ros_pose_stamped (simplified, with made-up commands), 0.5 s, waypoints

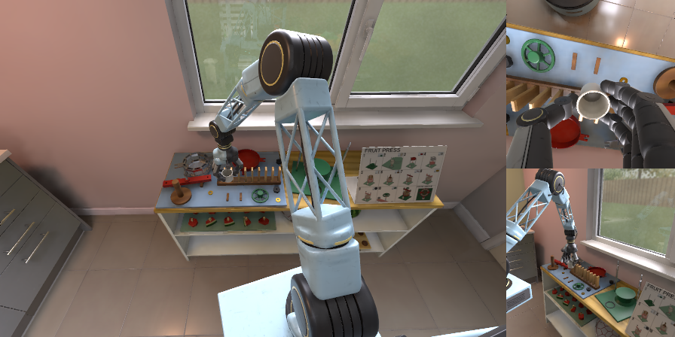R 719 105 153, 1 0 -100, 13 99 0, 47, tips 0 -32 175, 30 25 176, 0 38 179, -30 25 176. Camera 17 181 918, 66 -19 -72, -28 -96 0
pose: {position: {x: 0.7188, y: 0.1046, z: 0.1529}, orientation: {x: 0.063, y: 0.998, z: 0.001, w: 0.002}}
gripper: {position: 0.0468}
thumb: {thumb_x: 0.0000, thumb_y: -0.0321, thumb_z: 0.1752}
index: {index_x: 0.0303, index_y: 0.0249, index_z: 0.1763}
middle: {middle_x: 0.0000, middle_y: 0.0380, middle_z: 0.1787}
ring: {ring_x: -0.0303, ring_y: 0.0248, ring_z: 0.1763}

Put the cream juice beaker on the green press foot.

pose: {position: {x: 0.6840, y: -0.0123, z: 0.1546}, orientation: {x: 0.134, y: 0.991, z: 0.001, w: -0.001}}
gripper: {position: 0.0318}
thumb: {thumb_x: 0.0000, thumb_y: -0.0211, thumb_z: 0.1722}
index: {index_x: 0.0303, index_y: 0.0239, index_z: 0.1763}
middle: {middle_x: 0.0000, middle_y: 0.0208, middle_z: 0.1750}
ring: {ring_x: -0.0303, ring_y: 0.0238, ring_z: 0.1763}
